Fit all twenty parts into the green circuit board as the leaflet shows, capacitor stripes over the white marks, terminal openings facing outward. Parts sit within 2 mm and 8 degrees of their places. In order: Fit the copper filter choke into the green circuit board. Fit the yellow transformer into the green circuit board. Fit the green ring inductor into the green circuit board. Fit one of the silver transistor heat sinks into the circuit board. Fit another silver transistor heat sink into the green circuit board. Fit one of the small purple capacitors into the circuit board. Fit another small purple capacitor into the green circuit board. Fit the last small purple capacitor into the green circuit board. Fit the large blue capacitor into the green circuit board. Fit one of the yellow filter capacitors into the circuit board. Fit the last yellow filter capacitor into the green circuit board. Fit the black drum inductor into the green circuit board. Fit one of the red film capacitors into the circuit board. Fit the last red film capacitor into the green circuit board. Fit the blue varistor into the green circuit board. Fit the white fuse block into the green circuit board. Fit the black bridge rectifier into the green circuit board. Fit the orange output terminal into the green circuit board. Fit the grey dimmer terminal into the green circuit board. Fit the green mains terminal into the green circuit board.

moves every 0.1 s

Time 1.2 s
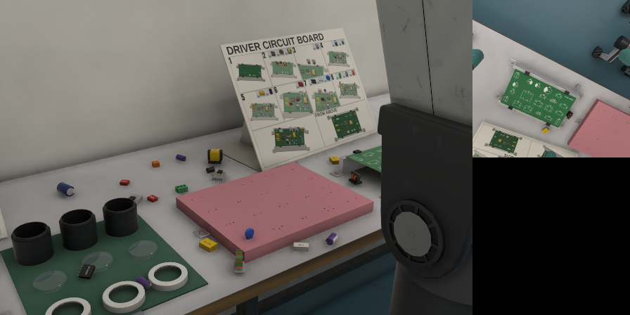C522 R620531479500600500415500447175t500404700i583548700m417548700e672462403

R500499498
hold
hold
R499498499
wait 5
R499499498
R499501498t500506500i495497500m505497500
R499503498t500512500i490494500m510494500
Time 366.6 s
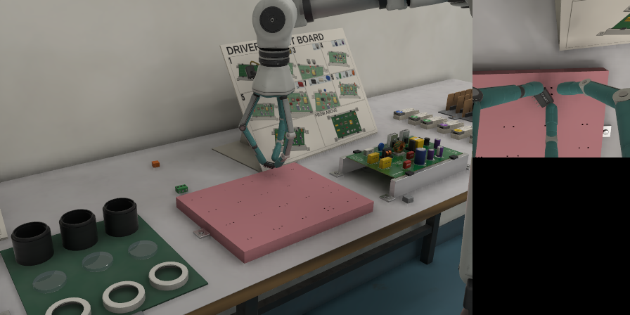C522 R520599494501600502600499510021t500482699i513507699m484509699e604507479

R542497549501476500500
R535499540501480500500
R523503527501486500500
R513507515501492499500
R506506506500496499500
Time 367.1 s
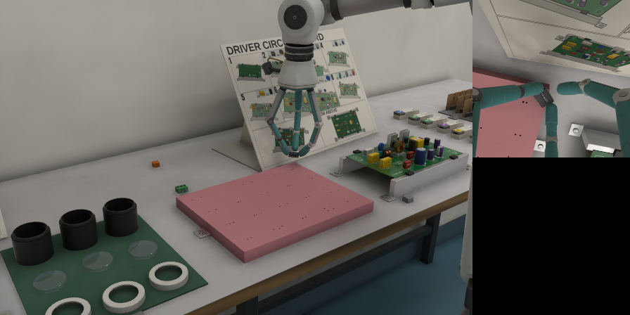C522 R531601508500600502594499533021t500482699i513507699m484509699e613507477

hold
hold
hold
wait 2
R499498498
hold
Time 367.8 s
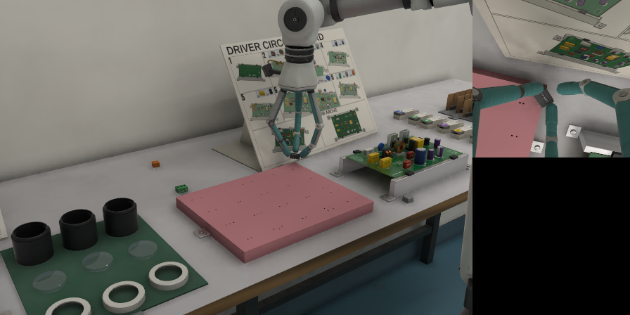C522 R532601509501600502594499534021t500482699i513507699m484509699e613507477

R499498498
hold
R500498498500500501500
hold
hold
R501506500498500500500
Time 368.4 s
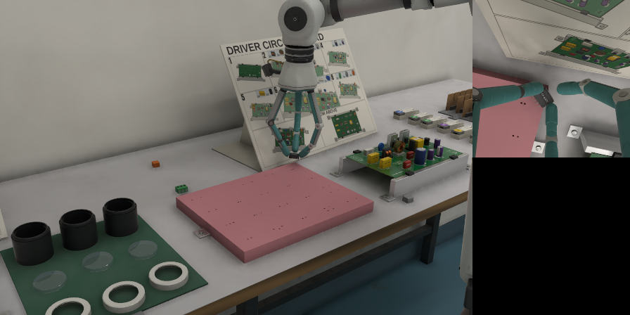C522 R531601508500600502594499534021t500482699i513507699m484509699e613507477

R501512500497500500500
R501515500497500501500
R501511500498500501500
R502506499
R501502499
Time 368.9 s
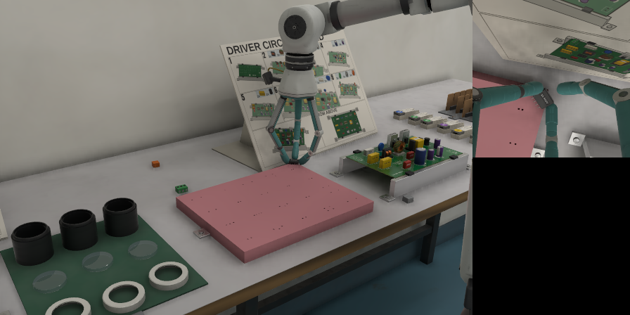C522 R532606509499600498594501534021t500482699i513507699m485509699e612508477

R501495499
R501488499
R502484498501503499500
R504484495503506496500
R509489490507514492500
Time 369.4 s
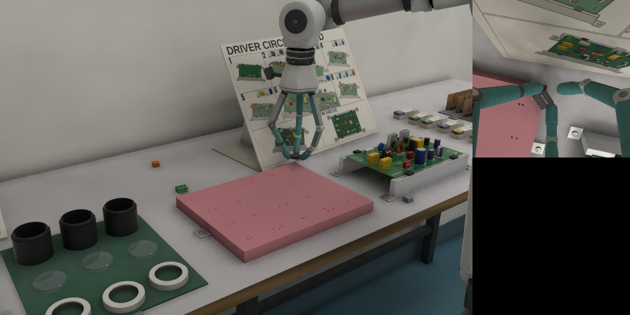C522 R533603509501600499595499531021t500482699i513507699m485510699e613507477

R513493484511523488500e495495503
R518496479516531485500
R521497476520536484500
R523499475523537485500
R522499476524535487500
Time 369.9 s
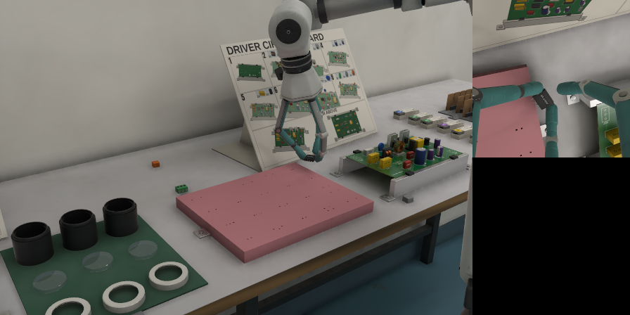C522 R542601502525595517596478485021t500482699i513507699m485510699e609506478

R517499481521528490500
R511500486516520493500
R505504491509511496500
R501509494
R498512496
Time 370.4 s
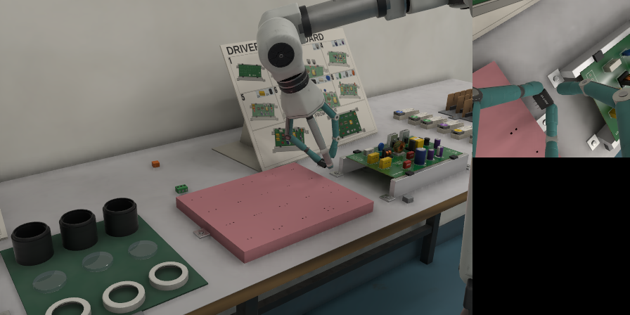C522 R547601497540587528586476454021t500482699i513507699m485510699e602508480

R497512496
R497506497497500504500
R499500498494500509500
R501496499491500515500
R502494499488500518500
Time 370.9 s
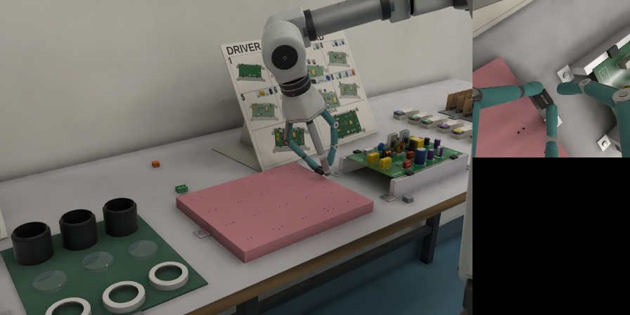C522 R546605496533592523587480455021t500482699i513507699m485510699e606508479

R502494500487500520500
R502495500486500520500
R502496500486500521500
R502497500486500520500
R502497500488500518500
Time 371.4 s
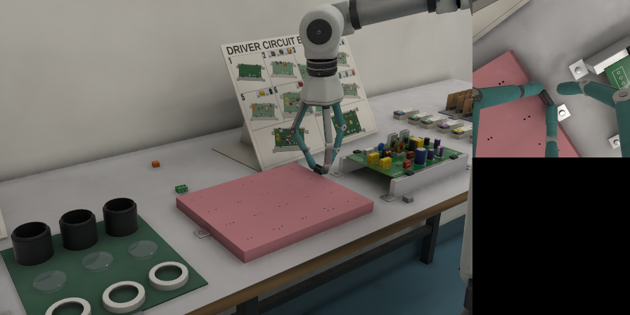C522 R545605495504600502591497458021t500482699i513507699m485510699e625506472

R501498500491500515500
R501498500494500510500
R501497500
R503492501
R505485502500501500500
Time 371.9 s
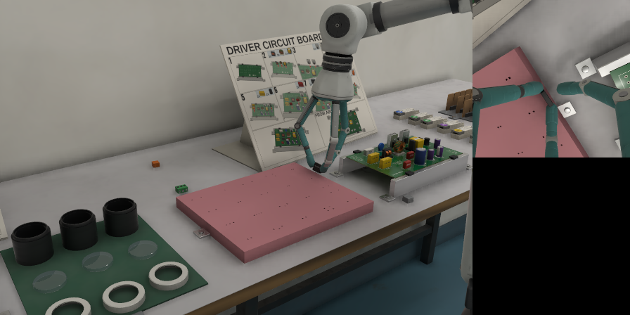C522 R544604495490599493590506457021t500482699i513507699m485510699e631505468

R507476501500502499500
R508471500499505498500e508501496
R513475499498513496500e507501496
R521483499496522492500e506501497
R531488499494534488500e505500497
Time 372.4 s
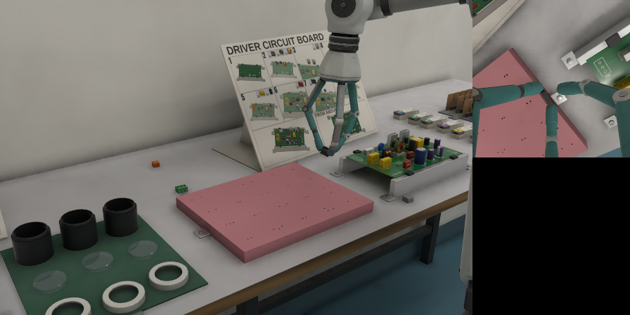C522 R549594496494599492584501445021t500482699i513507699m485510699e635505466

R538490499493542485500e504500497
R541491499494548482500e504500498
R541490499495549480500
R541490498497549478500
R540490498499549477500
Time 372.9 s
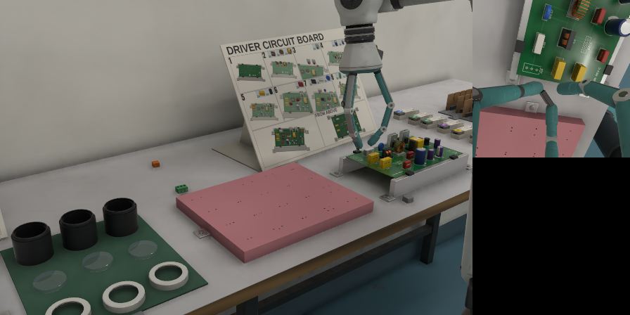C522 R567591495511598482528480406021t500482699i513507699m485510699e637504465

R538491498502548477500
R535492499503546477500
R530501499504540479500
R524510499504533482500
R516519499503521487500
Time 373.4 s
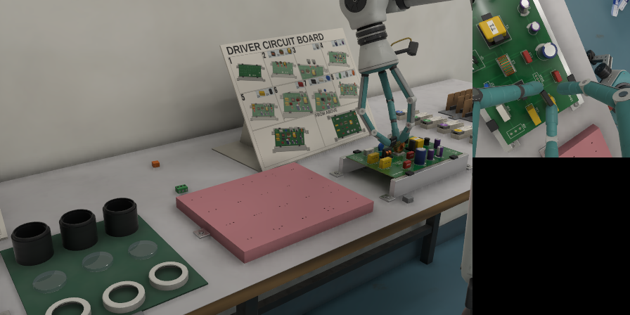C522 R583590495527592473459486410021t500482699i513507699m485510699e636503465

R509521499502511493500
R503515499
R501508498
R500501498500500500500
hold
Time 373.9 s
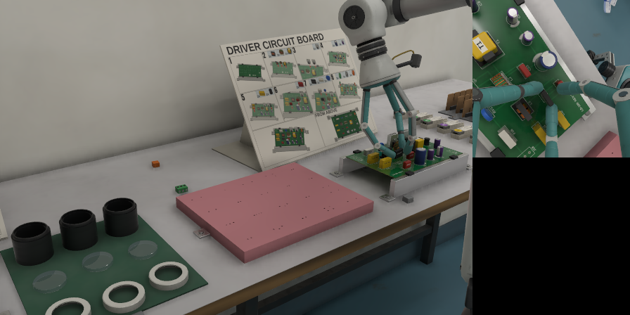C522 R586596495530591472450490414021t500482699i513507699m485510699e635504466

hold
R501499498501499503500t500504500i498499500m503496499e507503497
R503500498502498506500t500505499i497498499m505495498
R504502497502498507500i497498499
R504503497502498507500t500505499i497499499m506494498
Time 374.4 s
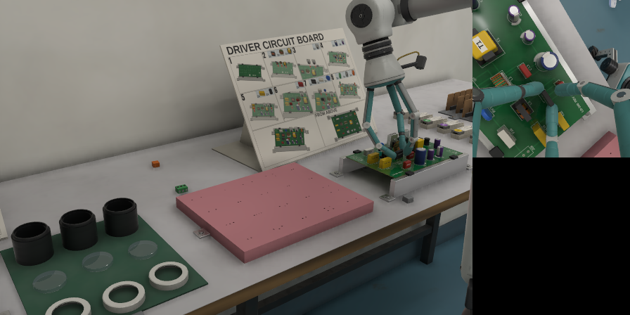C522 R586596494525593474452488413018t500483699i510506698m485510699e638504464

R502502498
hold
hold
hold
R500501499
R501503499501500499500
